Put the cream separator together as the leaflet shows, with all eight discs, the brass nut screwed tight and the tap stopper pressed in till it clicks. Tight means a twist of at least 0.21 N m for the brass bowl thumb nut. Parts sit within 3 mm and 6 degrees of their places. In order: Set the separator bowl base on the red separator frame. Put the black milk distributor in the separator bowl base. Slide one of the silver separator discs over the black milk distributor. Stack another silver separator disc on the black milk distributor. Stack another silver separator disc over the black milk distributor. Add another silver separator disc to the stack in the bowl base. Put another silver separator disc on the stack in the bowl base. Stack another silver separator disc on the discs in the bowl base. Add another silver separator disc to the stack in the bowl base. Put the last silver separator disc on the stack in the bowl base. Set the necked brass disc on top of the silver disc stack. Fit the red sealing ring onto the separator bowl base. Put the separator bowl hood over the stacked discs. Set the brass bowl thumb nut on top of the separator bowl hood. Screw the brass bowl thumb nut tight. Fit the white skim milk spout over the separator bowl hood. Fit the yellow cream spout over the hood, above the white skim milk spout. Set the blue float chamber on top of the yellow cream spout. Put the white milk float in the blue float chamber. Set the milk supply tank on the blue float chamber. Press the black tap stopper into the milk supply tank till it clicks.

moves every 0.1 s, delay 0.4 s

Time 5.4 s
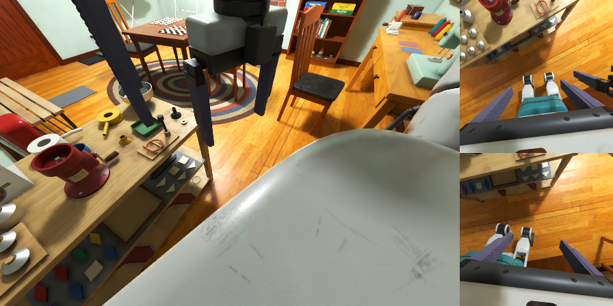C551 R504554310500600500576500565128e580481311 L462532275500600500576500565128e417477217 E459551

B556502546
B549502541
B540502533
B528501523
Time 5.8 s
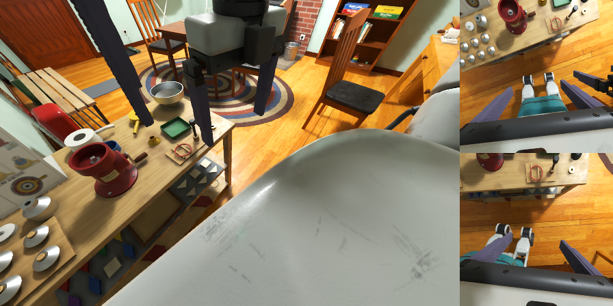C551 R504555310500600500576500565128e578481312 L462532275500600500576500565128e416477217 E459551

B513500512
hold
hold
hold
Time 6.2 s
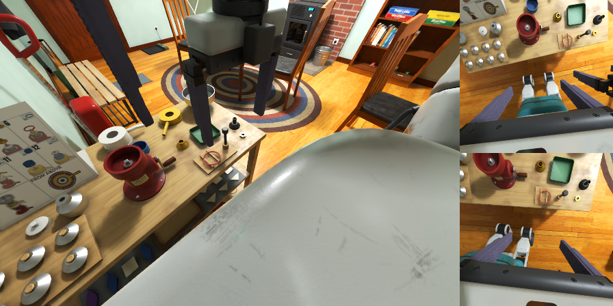C551 R504555310501600500576500565128e579481312 L462532275501600500576500565128e417477216 E459551

R500500501
hold
hold
hold
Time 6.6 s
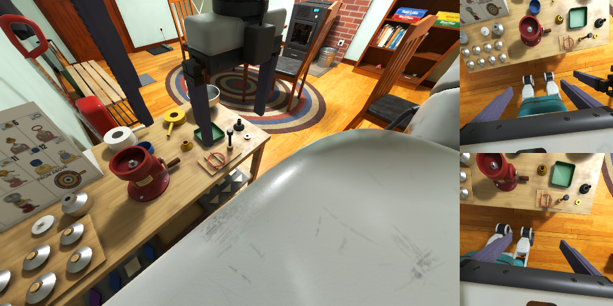C551 R503555310500600500576500565128e578481312 L462532275500600500576500565128e416477217 E459551

hold
E510500
E535501
E564501
E584502
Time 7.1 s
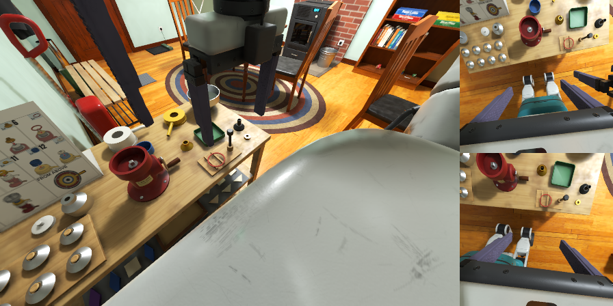C551 R504555310500600500576500565128e579481312 L462532275500600500576500565128e416477217 E459551

E585502
E563501
hold
hold
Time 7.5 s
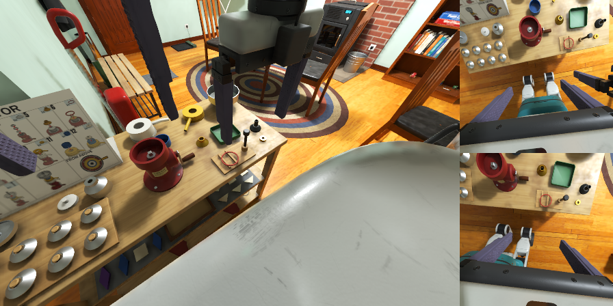C551 R521554307500600500588500547128e595481293 L473532282500600500589500546128e415477236 E472551

hold
hold
hold
hold
